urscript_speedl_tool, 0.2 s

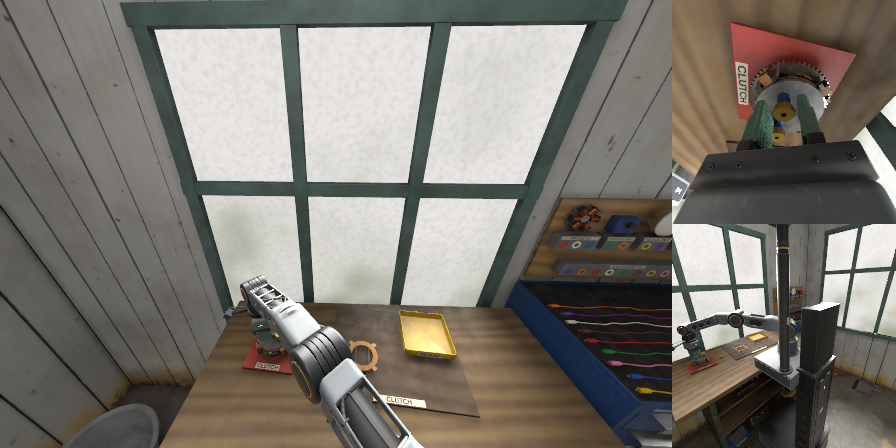R -243 674 512, 0 100 0, -27 0 96, 32. Base. Camera 771, 0 46 89, 100 0 0

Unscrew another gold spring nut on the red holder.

speedl(in_tool([-0.004, 0.000, 0.002, -0.01, 0.03, 2.09]), a=5)
rq_move(167)
set_base([0.000, 0.000, 0.00])
